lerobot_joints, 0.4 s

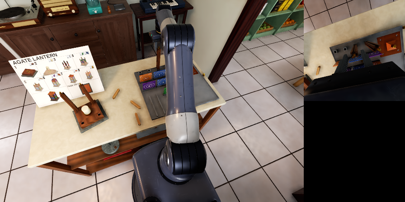R joints 15 62 34 2 75 -15, 716 -165 217, 17 -1 -98, 0 -100 1, 42. Torso joints 535. Base. Camera 8 130 757, 52 -18 -84, -33 -94 0
{"j1.pos": 14.9, "j2.pos": 61.6, "j3.pos": 33.8, "j4.pos": 2.3, "j5.pos": 74.8, "j6.pos": -15.4, "grip.pos": 38, "t1.pos": 534.7, "forward.pos": 0.0, "left.pos": 0.0, "turn_left.pos": 0.0}

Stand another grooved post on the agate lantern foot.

{"j1.pos": 14.9, "j2.pos": 63.0, "j3.pos": 36.2, "j4.pos": 2.4, "j5.pos": 70.9, "j6.pos": -15.6, "grip.pos": 38, "t1.pos": 534.8, "forward.pos": 0.0, "left.pos": 0.1, "turn_left.pos": 0.0}
